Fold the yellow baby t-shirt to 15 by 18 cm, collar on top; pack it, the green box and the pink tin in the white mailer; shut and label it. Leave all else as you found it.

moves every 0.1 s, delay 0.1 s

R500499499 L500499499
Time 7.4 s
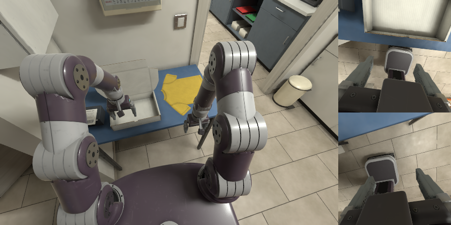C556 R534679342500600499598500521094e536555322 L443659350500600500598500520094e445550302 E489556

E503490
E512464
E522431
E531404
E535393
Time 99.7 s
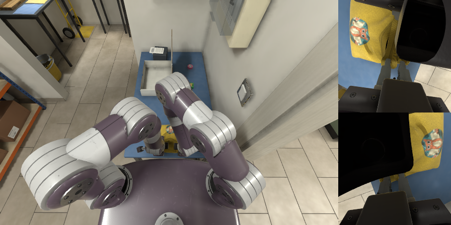C558 R515701317493595532499468595020e502582320 L488700316506595531501531405020e479576291 E500558

R500498490494500500500 L500498490494500500500
R500498490493500500500 L500499489493500500500
R500498489493500501500 L500499489493500500500
R500498488493500501500 L501497489493500500500
R500497488493500500500 L500496489493500500500
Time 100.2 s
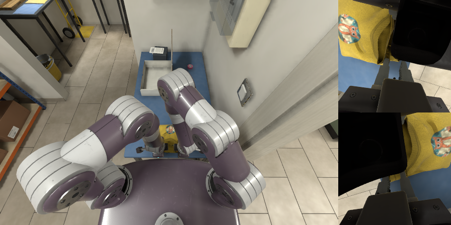C558 R515700312493598520499480598026e505579320 L488699311506598520501520402026e477574290 E500558

R500495489493500500500 L500495489493500500500
R500492490493500500504 L500493490493500500504
R500488493494499500500 L500488493494500500500
R500483498495500500506 L500483497495501500506
R500476504494500501500 L500476504494500500500
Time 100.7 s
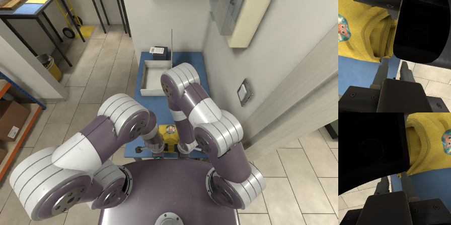C558 R515696307493599508499492600030e508573318 L488695306506599508501508400030e475570289 E500558

R500471512494500501508 L500472512494500500508
R501471521496500500500 L500472521
R500475527498500500504 L500475528499500501504
R500482529e511488495 L500483529e513479541
R501490527500500499500e510492502 L499491527e513486542
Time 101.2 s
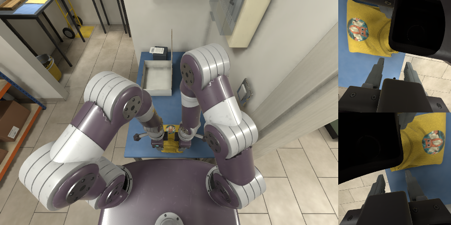C558 R515682315492600500499500600048e520555314 L488681314507600500501500400048e472558295 E500558

R501495517e504498502 L498498518e506496523
R500498505
R499498499501500500500
hold
hold
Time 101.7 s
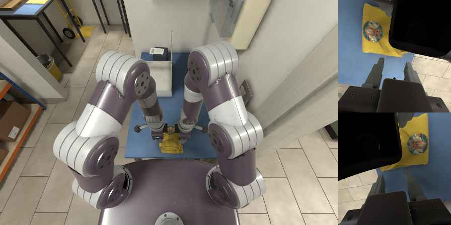C558 R515682322493600500499500600048e523555314 L488680321506600500501500400048e476555305 E500558

hold
R500500499
L501499500
hold
hold
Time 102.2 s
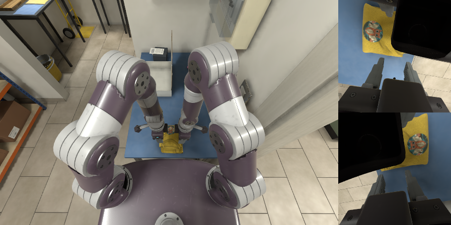C558 R515682322493600500499500600048e523555313 L488680322506600500501500400048e476555306 E500558

hold
L500500500
R500500502
R502502508502500499500
R504505517503500497500
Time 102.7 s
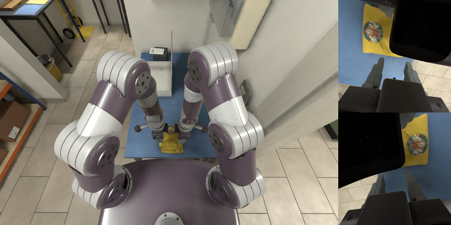C558 R515682323493600501499499600048e523555314 L488681322506600500501500400048e476556306 E500558

R506507524504500495500
R508509529503501494500
R509510530502501494500e500513517
R508511529500501495500e502515515
R505511526498501497500
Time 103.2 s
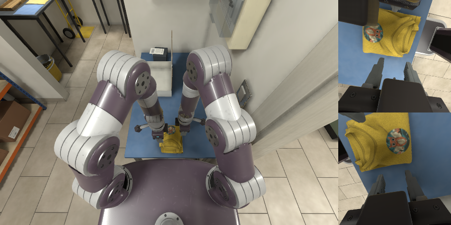C558 R520688339503600505500495600048e524563321 L488681322506600500501500400048e476556306 E500558

R500512521496500500500
R496511518495500502500
R492510515496500504500
R491508511497500506500
R491506508498499506500
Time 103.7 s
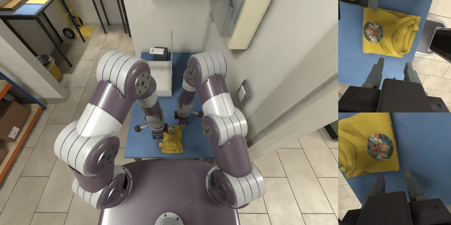C558 R517694348500600497500503600048e525570327 L488680322506600500501500400048e476555306 E500558

R493503505499499504500
R497501502
hold
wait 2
L500499500
L501500503501500499500
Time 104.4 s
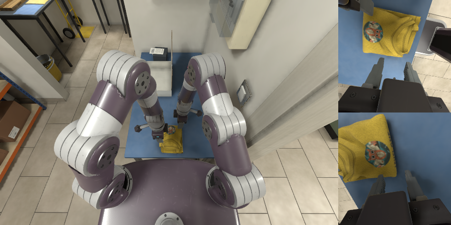C558 R515695350495600495499505600048e526573330 L488680322506600500501500400048e476555306 E500558

L503501506502500499500
L504500510503500499500e501502505
L504501514504500499500e501502507
L503502517505500499500e500504507
Re500501499 L502502520505499499500e500505508
